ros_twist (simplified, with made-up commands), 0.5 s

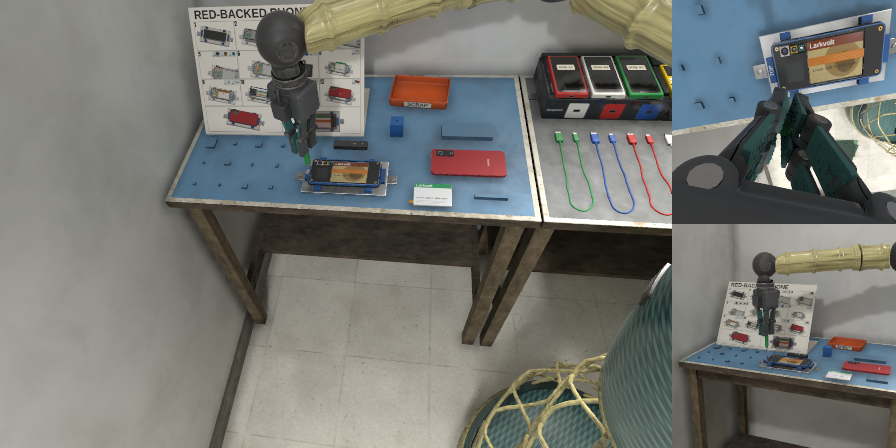R 828 30 961, 0 0 -100, -99 -15 0, 6. Base. Camera 271 425 1585, 46 -37 -81, -72 -69 -9

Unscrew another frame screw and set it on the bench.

twist: {linear: {x: 0.000, y: 0.000, z: -0.016}, angular: {x: 0.00, y: 0.00, z: 0.00}}
gripper: {position: 0.000}
cmd_vel: {linear: {x: 0.000, y: 0.000}, angular: {z: 0.000}}
